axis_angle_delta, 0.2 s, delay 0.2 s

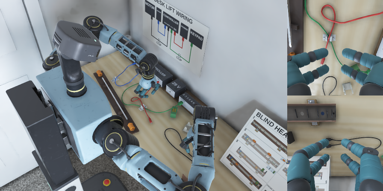R 356 -319 194, 0 0 -100, 0 100 0, 23, tips 19 -20 131, 19 20 131, -19 20 131, -19 -20 131. L 450 113 101, 0 3 -100, 100 4 0, 22, tips 19 19 109, 19 -19 109, -19 -19 109, -19 19 109. Base. Camera -169 -679 1142, 42 55 -72, 80 -60 0

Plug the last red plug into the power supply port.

right position: 0.0 0.0 0.0; gripper: 2.3; thumb: 0.0 0.1 0.0; index: 0.0 0.0 0.0; middle: 0.0 0.0 0.0; ring: 0.0 -0.1 0.0
left position: -3.2 -5.5 -4.4; rotation: 0.02 0.00 -1.00 21.9; gripper: 2.2; thumb: 0.0 0.1 0.0; index: 0.0 0.0 0.0; middle: 0.0 0.0 0.0; ring: 0.0 0.0 0.0
base: 0.0 0.0 0.0
